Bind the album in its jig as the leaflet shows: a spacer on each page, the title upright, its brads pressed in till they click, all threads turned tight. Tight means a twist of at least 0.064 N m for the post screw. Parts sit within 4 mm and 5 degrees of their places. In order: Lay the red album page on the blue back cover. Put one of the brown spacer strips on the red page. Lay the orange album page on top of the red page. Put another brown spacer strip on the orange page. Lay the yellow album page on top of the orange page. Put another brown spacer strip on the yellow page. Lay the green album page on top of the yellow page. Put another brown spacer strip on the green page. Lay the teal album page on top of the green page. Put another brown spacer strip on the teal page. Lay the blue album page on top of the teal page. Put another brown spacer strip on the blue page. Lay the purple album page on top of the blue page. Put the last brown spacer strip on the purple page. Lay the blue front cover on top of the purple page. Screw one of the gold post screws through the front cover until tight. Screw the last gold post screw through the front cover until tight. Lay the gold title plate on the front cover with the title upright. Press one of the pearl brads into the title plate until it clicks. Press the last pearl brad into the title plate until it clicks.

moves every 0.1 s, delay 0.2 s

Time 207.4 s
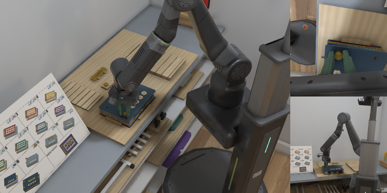C544 R480772510500600500415500552019e530635511

R500500501500559500500
R500500501500560500500
R500500501500560500500
R500500501500560500500
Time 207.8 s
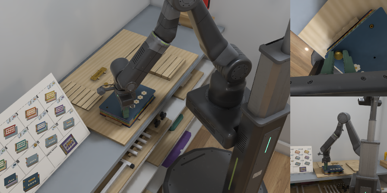C544 R481772510500600500476500597019e530635511

R500500501500560500500
R500500502501560500500
R500500502501559500500
R500500502500559500500
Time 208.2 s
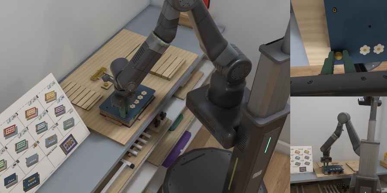C544 R480772510500600500570500572019e530635511

R500500502500560500500
R500500502501560500500
R500500501501560500500
R500500501500560500500
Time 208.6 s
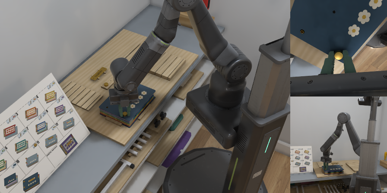C544 R480772510500600499600500490019e529635511

R501500501500555501500
R501500502500534500500
R501500502500513500500
hold
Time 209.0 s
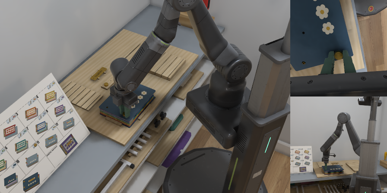C544 R480772510500600500561500421019e530635512

hold
hold
R501500501501499500510
R501500501501499500507
hold
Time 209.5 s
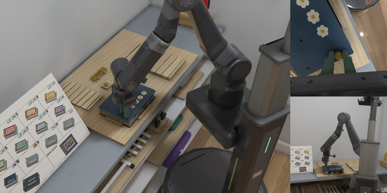C544 R480772510500600499556500417019e530635511

hold
R500500501500489500500
R500500501500465500500
R501499501500447500500
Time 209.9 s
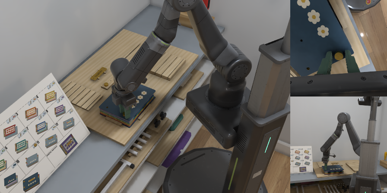C544 R480772510500600500558500419026e529635511

R501499500500441500500
R501499500499440500500
R500500500500440500500
R500500501500441500500
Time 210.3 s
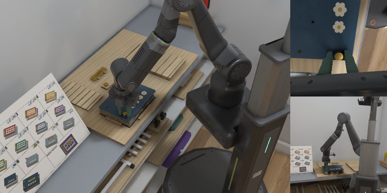C544 R480772510500600500598500482026e530635511

R501500501500441500500
R501499501500440500500
R501499500500440500500
R501499500500440500500
